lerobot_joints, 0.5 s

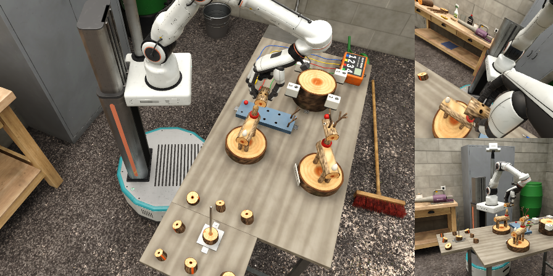R joints 21 28 82 -61 137 131, 472 -231 1123, -7 -17 -98, -94 35 0, 36, tips 21 37 177, 33 94 178, 8 93 178, -14 60 80, -31 59 72. Torso joints 595. Base. Camera 244 -1112 2026, 1 60 -80, 100 -2 0
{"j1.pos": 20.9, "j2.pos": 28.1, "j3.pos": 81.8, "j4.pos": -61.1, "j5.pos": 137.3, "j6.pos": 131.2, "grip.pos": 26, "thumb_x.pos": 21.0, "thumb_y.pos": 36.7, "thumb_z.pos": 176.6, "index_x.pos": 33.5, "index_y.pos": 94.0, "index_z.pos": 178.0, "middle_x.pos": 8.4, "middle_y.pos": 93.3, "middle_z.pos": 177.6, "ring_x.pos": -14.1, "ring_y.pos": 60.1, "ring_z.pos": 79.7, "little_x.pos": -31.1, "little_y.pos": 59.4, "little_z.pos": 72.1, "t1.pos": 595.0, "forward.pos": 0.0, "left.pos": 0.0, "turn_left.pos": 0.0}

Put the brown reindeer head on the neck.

{"j1.pos": 20.9, "j2.pos": 28.2, "j3.pos": 84.4, "j4.pos": -55.8, "j5.pos": 135.1, "j6.pos": 137.4, "grip.pos": 15, "thumb_x.pos": 23.2, "thumb_y.pos": 62.3, "thumb_z.pos": 169.7, "index_x.pos": 31.8, "index_y.pos": 80.4, "index_z.pos": 174.2, "middle_x.pos": 8.0, "middle_y.pos": 81.9, "middle_z.pos": 173.6, "ring_x.pos": -14.3, "ring_y.pos": 60.4, "ring_z.pos": 79.4, "little_x.pos": -30.5, "little_y.pos": 59.3, "little_z.pos": 72.0, "t1.pos": 595.1, "forward.pos": 0.1, "left.pos": -0.1, "turn_left.pos": 0.0}
